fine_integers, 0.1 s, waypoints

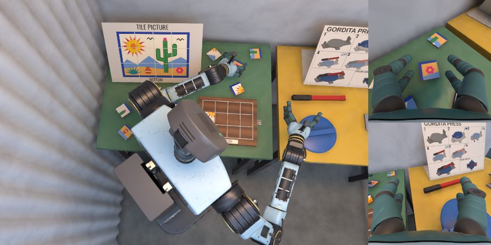R 582 -121 149, 84 48 -26, 50 -87 0, 112, tips 19 -66 131, 19 66 131, -19 66 131, -19 -66 131. L 559 248 61, 79 12 -60, 16 -99 1, 67, tips 19 42 131, 19 -42 131, -19 -41 132, -19 42 131. Base. Camera -63 -132 1368, 18 22 -96, 78 -62 0
58154,-12126,14923,-21986,-5893,-16807,11170,1859,-6597,13111,1857,6597,13110,-1857,6605,13107,-1857,-6593,13112,55940,24836,6052,-27450,-2209,-13777,6720,1857,4186,13139,1857,-4154,13131,-1857,-4094,13154,-1857,4176,13130,0,0,0

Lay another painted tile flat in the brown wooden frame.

58200,-12061,14860,-21918,-5918,-16876,11170,1859,-6583,13117,1857,6567,13123,-1857,6567,13123,-1857,-6567,13123,57720,25462,4452,-26313,-4517,-13406,6733,1857,4189,13141,1857,-4171,13132,-1857,-4112,13154,-1857,4182,13132,-6,-12,-3
